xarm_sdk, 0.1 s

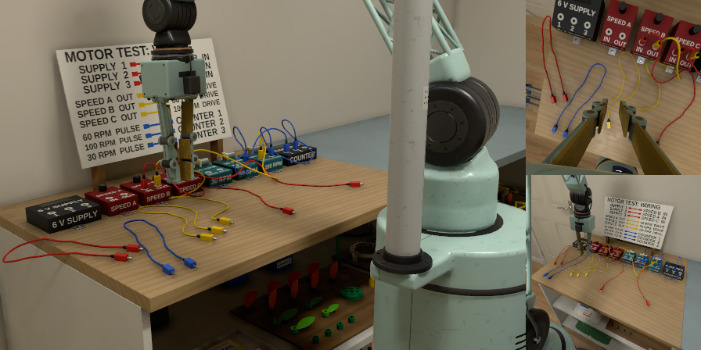R 574 179 120, -7 4 -100, 16 -99 -5, 30. Camera -522 988 489, 69 -67 -27, -70 -71 -2
arm.set_servo_cartesian([573.8, 179.1, 119.6, -176.9, 3.7, 9.5])
arm.set_gripper_position(144)

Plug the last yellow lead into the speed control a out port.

arm.set_servo_cartesian([557.0, 182.5, 109.6, -177.2, 13.6, 12.0])
